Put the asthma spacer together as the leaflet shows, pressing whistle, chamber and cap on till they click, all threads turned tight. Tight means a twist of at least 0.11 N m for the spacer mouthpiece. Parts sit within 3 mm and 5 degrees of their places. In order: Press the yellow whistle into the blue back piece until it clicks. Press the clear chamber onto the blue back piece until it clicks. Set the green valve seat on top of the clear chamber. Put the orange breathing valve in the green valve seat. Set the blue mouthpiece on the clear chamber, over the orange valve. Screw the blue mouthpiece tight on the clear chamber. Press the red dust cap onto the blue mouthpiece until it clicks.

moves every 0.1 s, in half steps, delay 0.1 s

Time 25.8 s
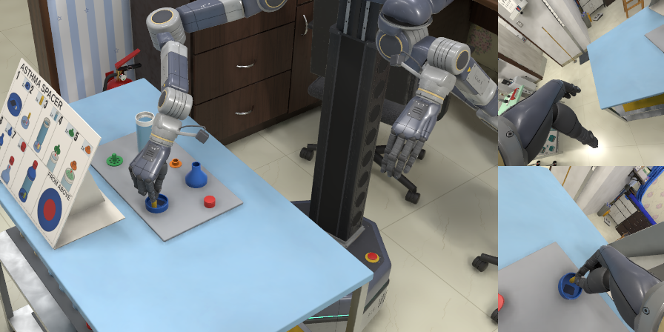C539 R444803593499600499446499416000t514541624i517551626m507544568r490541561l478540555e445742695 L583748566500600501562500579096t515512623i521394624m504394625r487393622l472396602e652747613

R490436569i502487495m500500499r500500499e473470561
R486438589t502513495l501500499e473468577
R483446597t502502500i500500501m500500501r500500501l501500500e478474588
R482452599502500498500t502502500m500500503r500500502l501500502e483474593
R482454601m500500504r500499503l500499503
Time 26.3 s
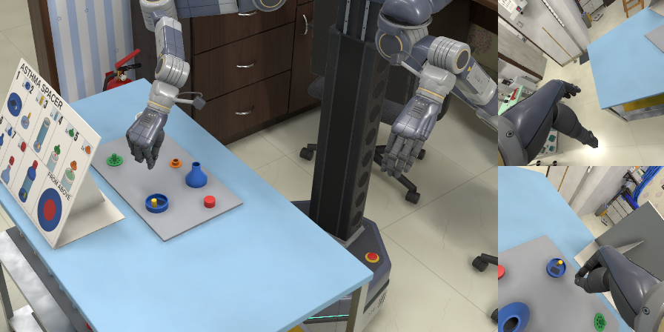C539 R441789611499600498446498416000t513540625i517549625m507544568r490541561l479540555e440736711 L583748567500600500562500579096t515512623i521394624m504394625r487393622l472396602e652747613

R484458603t502510497i501493498m500500501r500500501l500500501
R484462605502500498500t501506498i500496499m500500498r500500499l500500499
R481468606i500498499m500500499r500500499e516482603
R482476604t502504498r500500501l501500500e524484602
R486490589t502506498i501495498r500500501e528498589
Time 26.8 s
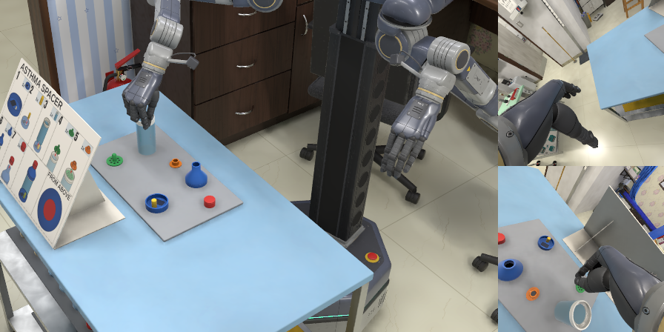C539 R436779638499600499446499416000t513541625i517552626m507544570r490541562l479539556e440731739 L583747567500600500562500579096t515512623i521394624m504394625r487393622l472396602e652747613

R488504569502500498500m500500499r500500499l500501500e526506564
R492512541l500501499e517508539
R498516518m500500498r500500498e508508517
R501510504i501496499l500500499
Rt501505499r500501499
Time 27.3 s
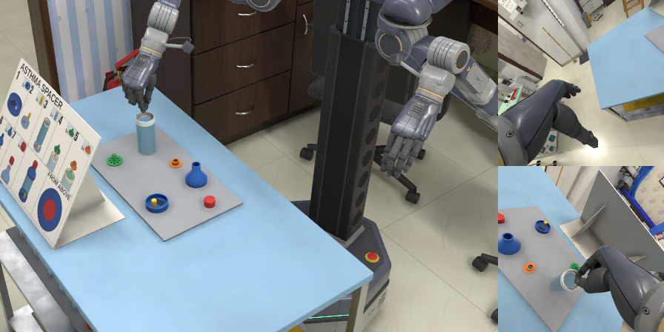C539 R433780653500600500446500416000t514541624i517552625m507544569r490541562l479540556e446732755 L583748567500600500562500579096t515512623i521394624m504394625r487393622l472396602e652747613

Rt501504498
hold
hold
Rt501498500i500505501m500499503
Rt501482503i499524503m499500521r500500501
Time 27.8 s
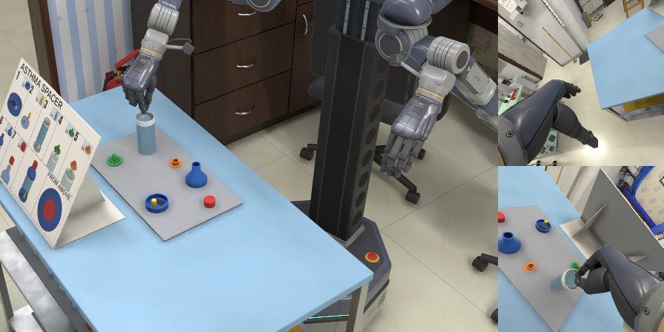C539 R433780653500600500446500416000t514541624i517552626m507544568r490541561l478540555e446732755 L583748567500600500562500579096t515512623i521394624m504394625r487393622l472396602e652747613

Rt499466503i501542501m498526548r500500502l501500501
Rt501458500i505546497m499552550l501499502
Rt501463496i506529496m501559532r499500502l500499504
Ri506515497m502539509r499500502l500499503
Rm501518500r500500502
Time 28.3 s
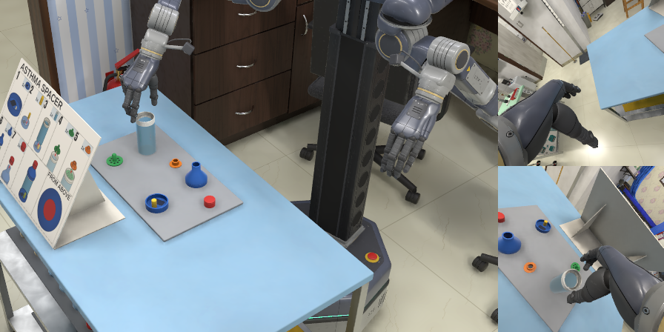C539 R433780653500600500446500416082t515498626i521601626m505588625r490541563l479539557e446732754 L583748567500600500562500579096t515512623i521394624m504394625r487393622l472396602e652747613

Ri501502499
Rr500499501
Rr500499501
Ri500503499
hold
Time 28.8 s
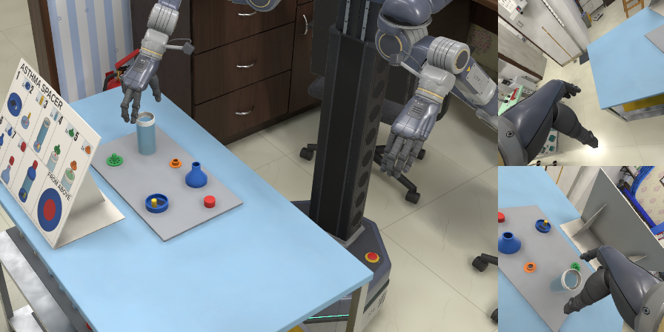C539 R433780653500600500446500416096t515488623i523602625m506606625r490540566l479539559e446732754 L583748567500600500562500579096t515512623i521394624m504394625r487393622l472396602e652747613

hold
hold
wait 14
R500512502t500510501i500494500m500494500
R502526500t500517501i500488500m500488500
R502532500t500515501i500488500m500488500
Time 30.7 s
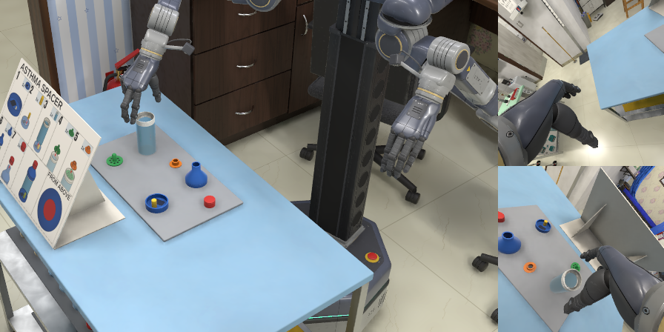C539 R433781653500600500446500416096t515490623i523603625m506605625r490540566l479539559e446733754 L583748567500600500562500579096t515512623i521394624m504394625r487393622l472396602e652747613

R502532500t500506500i500490500m500488500
R500524502t500504500m500495500
R502516502m500495500
Rt500508500i500498500m500499500
Rt500501500i501500500m500498500
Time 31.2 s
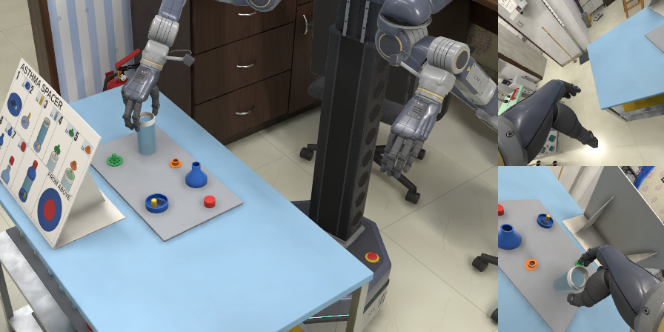C539 R434788653500600500446500416068t515506624i523587625m506590625r490540566l479539559e447738754 L583748567500600500562500579096t515512623i521394624m504394625r487393622l472396602e652747613

R500500502
hold
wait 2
Rt500505500i499495500m500495500
hold
Rt500505500i500495500m500495500
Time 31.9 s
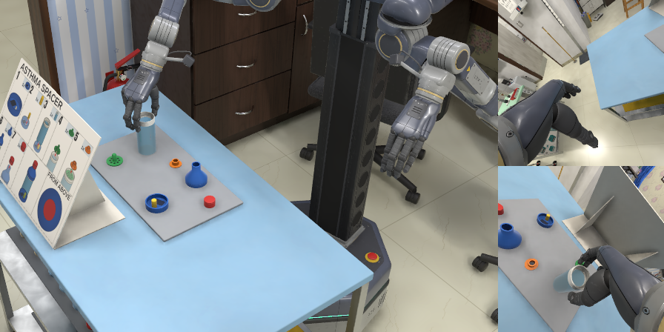C539 R433789653500600500446500416059t515510624i523584625m506584625r490540566l479539559e447738754 L583748567500600500562500579096t515512623i521394624m504394625r487393622l472396602e652747613

Rt500504500i500495500m500495500
Rt500504500i500495500m500495500
Rt500504500i500495500m500495500
Rt500504500i500495500m500495500
Rt500504500i500495500m500495500
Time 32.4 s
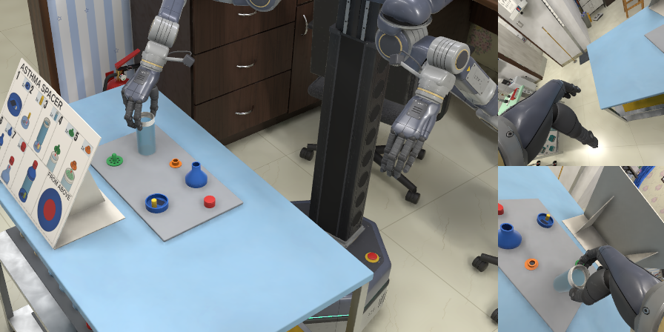C539 R433789653500600500446500416048t515515624i524578626m506578625r490540566l479539559e447738754 L583748567500600500562500579096t515512623i521394624m504394625r487393622l472396602e652747613

Rt500499500i500501500m500495500
Rt501511499i499495499m500496499r500500499l500500499
Rt501524495i499489498m500492497r500500497l500500498
Rt502534491i499484496m500487495l501500497
R502492502t502531492r500500497l501501497
R502482500t503532491i498482496m500484495r500500497
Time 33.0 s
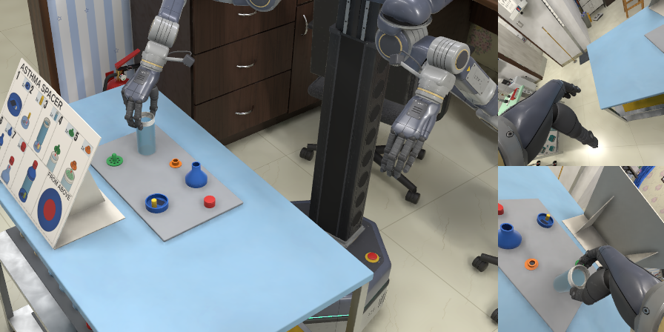C539 R433789653500600501446500416043t515517624i524575625m506575625r490540563l479539557e447738754 L583748567500600500562500579096t515512623i521394624m504394625r487393622l472396602e652747613

R504474486l501501498e488480482
R509468463r500500497l500500498e477476459
R515468437e471482435
R517474418r500501497l500500498e469486415
R521480406e473488403
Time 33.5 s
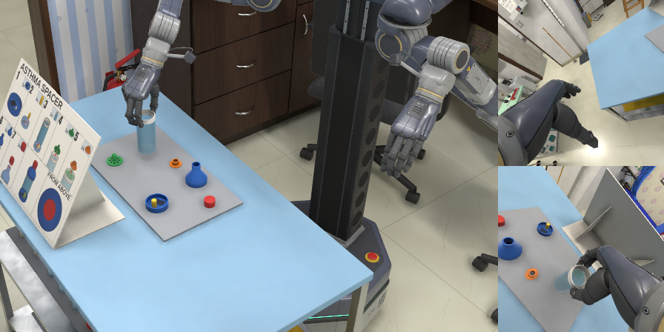C539 R436782643500600500446500416043t515517624i524575625m507575625r490540559l479540554e441733741 L583748567500600500562500579096t515512623i521394624m504394625r487393622l472396602e652747613

R521482404e480488398
R521486406498498502500r499501498l500501499e487486401
R521488406
R521490404
R521492404t504532491r500502499l500501499
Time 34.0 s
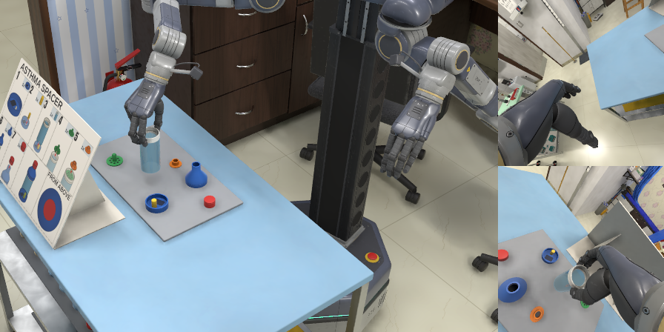C539 R441778619500600500446500416043t515517624i524575625m507575625r490542556l478541552e438730719 L583748567500600500562500579096t515512623i521394624m504394625r487393622l472396602e652747613

R520498416
R515502431e518498428
R511504451e515496450
R506504473
R503504490
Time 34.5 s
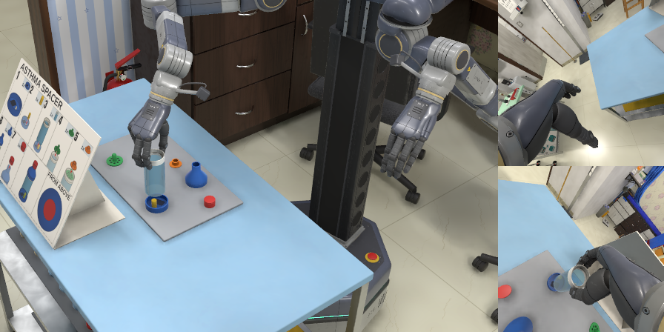C539 R445778597500600500446500416043t516517624i524575625m507575625r490543556l478542551e442729698 L583748566500600500562500579096t515512623i521394624m504394625r487393622l472396602e652747613

R500502500
hold
hold
hold
R499508504500500498500
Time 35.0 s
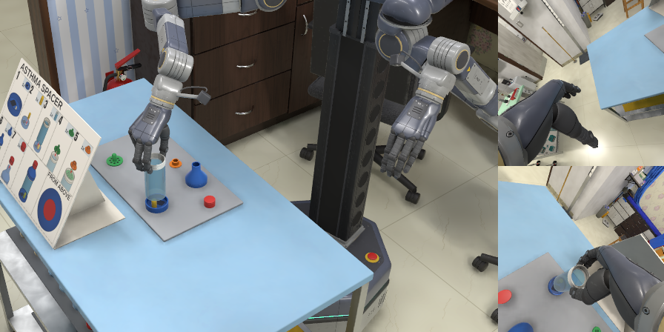C539 R446779596500600500446500416043t516517624i524575625m507575625r490543556l478542551e443730696 L583748567500600500562500579096t515512623i521394624m504394625r487393622l472396602e652747613

R497516506501500496500
R497518506501500496500
R499516504
R500512502
R500506502500500500500
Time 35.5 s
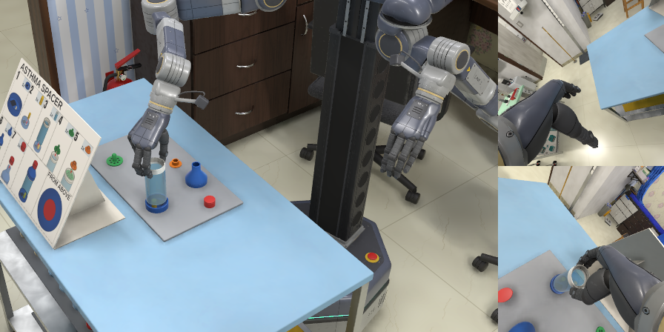C539 R445783596502600501446502416043t516517624i524575625m507575625r490543556l478542551e443732697 L583748567500600500562500579096t515512623i521394624m504394625r487393622l472396602e652747613

hold
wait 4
R500500502
R500502502
R502504502
R502506502
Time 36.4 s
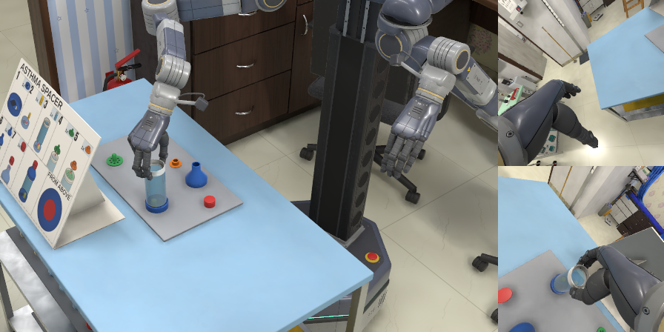C539 R445784596502600501446502416043t516517624i524575625m507575625r490543556l478542551e443733696 L583748567500600500562500579096t515512623i521394624m504394625r487393622l472396602e652747613

R502508502
R499508504
R499504504
hold
hold
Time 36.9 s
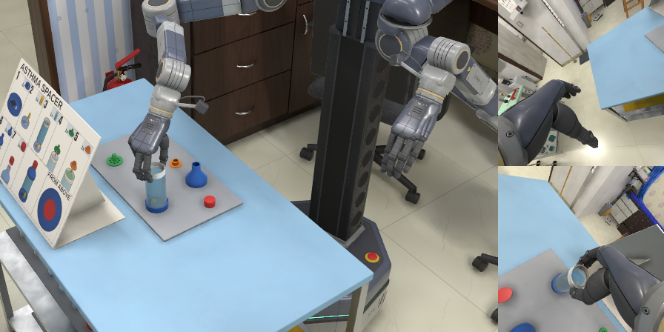C539 R445786596502600501446502416043t516517624i524575625m507575625r490543556l478542551e443734697 L583748567500600500562500579096t515512623i521394624m504394625r487393622l472396602e652747613

R500506502t504540486i498479495m499481494
R500514502t504542485i498478495m499480493
R500516502
R499518504e500500498
R499524504e501502496
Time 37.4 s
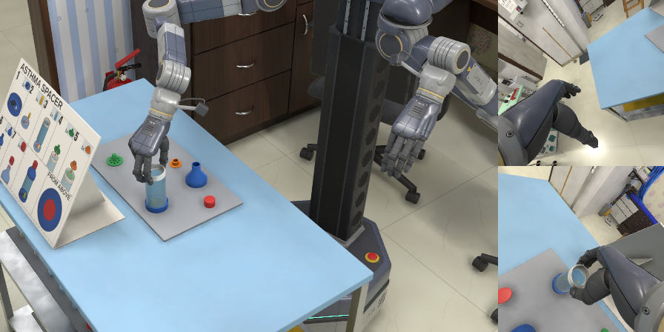C539 R445788596502600500446501416042t516518624i525575625m506575625r490543556l478542551e443735696 L583748567500600500562500579096t515512623i521394624m504394625r487393622l472396602e652747613

R499528504e503512496
R499528504
hold
hold
R499512506t501523495i498489498m500490497
R499502506t500501500i500500501m500499500
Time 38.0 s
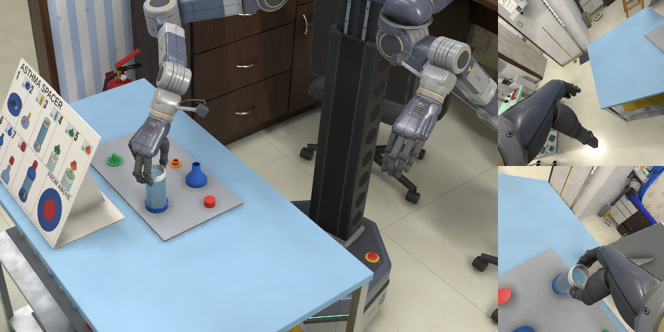C539 R445788596502600499446500416042t516517624i525575625m506574624r490543556l478542551e443735696 L584748567500600500562500579096t515512623i521394624m504394625r487393622l472396602e652747613

R499500504t500499500i500501500m500501500
Rt500498500i500503500m500502500
Rt500498500i500504500m500504500
R501498504t500493500i500508500m500508501r500499502l500499501
R501488504t500491500i500508500m500510501r500496504l501497503
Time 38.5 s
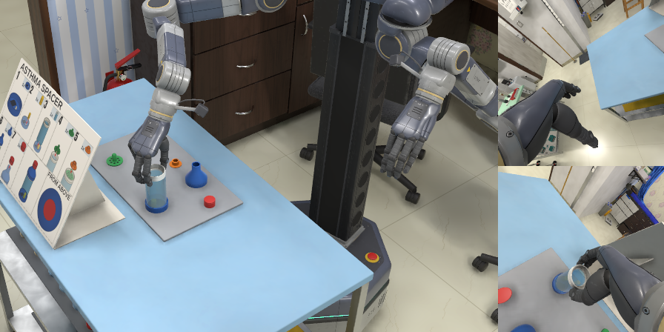C539 R445788596502600501446502416049t516514624i524578626m506577625r490543556l478542551e443735696 L583748567500600500562500579096t515512623i521394624m504394625r487393622l472396602e652747613

R502476502t500494500m500506501r500499505l501498505
R500464502t500498500m500503500r500499503
R500458502i499501500r500501504l500500502
R500462502t500501500r500500503l500500502e498474498
R502472502r500501503e501482494
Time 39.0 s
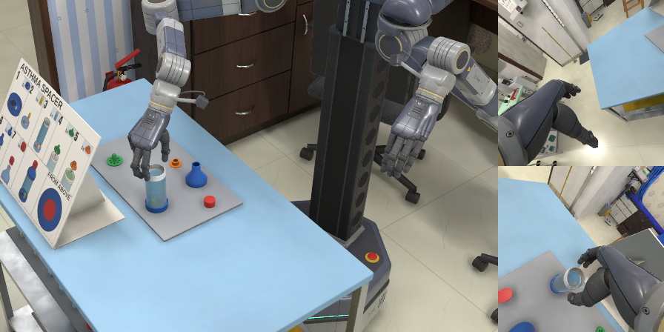C539 R445781596502600500446501416065t515506624i524586626m506586625r490541562l478539556e442730696 L583748567500600500562500579096t515512623i521394624m504394625r487393622l472396602e652747613

R499484504r500500502l501500502e501492496
Rr500500502
Rl500500502
Rr500499501
Rl500500501
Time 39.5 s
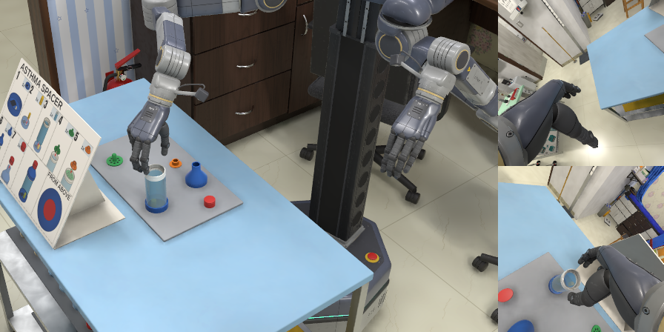C539 R445778596502600501446502416064t515507624i523586626m506587625r490541565l478539559e442729696 L583748567500600500562500579096t515512623i521394624m504394625r487393622l472396602e652747613

Rt499498500i499503500m500495499
Rt500492501i497509501m499478490
Rt500486500i494515499m499464472
Rt500484499i493515498m500465460
Rt500489498m502481462
hold
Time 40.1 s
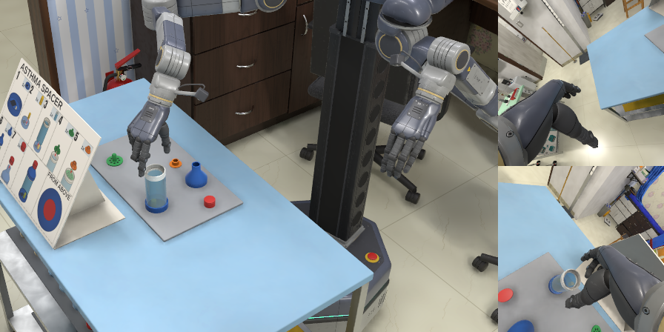C539 R445778596502600501446502416069t515491624i517604624m506546590r490540566l478539559e442729696 L583748567500600500562500579096t515512623i521394624m504394625r487393622l472396602e652747613

Rm500499491
Rm500500497
R499498504t500504501i500491502
R492494515t500511502i500483502m500500499
R480490530t500512501i500484501
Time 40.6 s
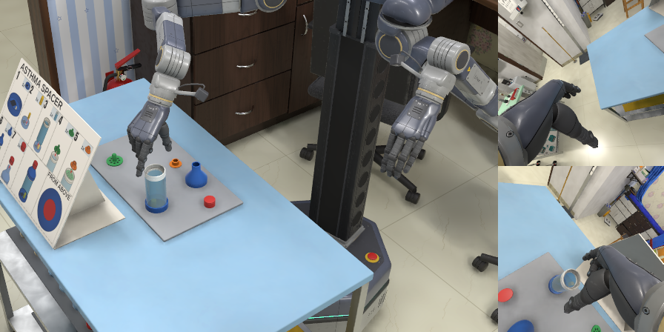C539 R445778597502600501446502416067t515490624i515600625m506544575r490540566l478539559e442729696 L583748567500600500562500579096t515512623i521394624m504394625r487393622l472396602e652747613

R463500551t500512500i500489500
R448516572t500509500i500489500e484514571
R440530583t500511500i500488500e487518581
R440536583500502502500t500512500i500489500e493524584
R442542581t500510500i500488500e498524576
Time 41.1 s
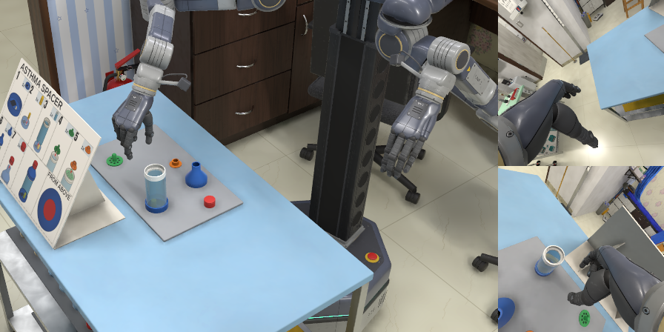C539 R433781613502600500446501416037t515509625i515578626m506544574r490540566l478539559e439732712 L583748567500600500562500579096t515512623i521394624m504394625r487393622l472396602e652747613

R443542579t500509500i500494500
R443546579t500509500i500494500
R445550575500500502500t500510500
R453550564t501508498i501487497m500500499l501500499e513524552
R465544552t500502500i500499500m500499500l501500500
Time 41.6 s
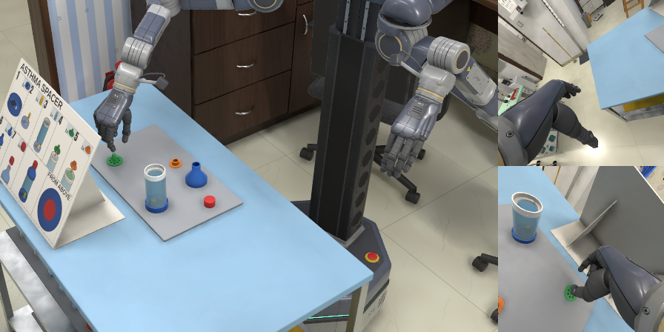C539 R417794634500600500446500416017t515524625i516568626m506544574r490540566l478539559e440740733 L583748567500600500562500579096t515512623i521394624m504394625r487393622l472396602e652747613

R480532532t499501500i499502500m500500501
R492522515m500500501l500500501
R497510506t500501500
hold
hold
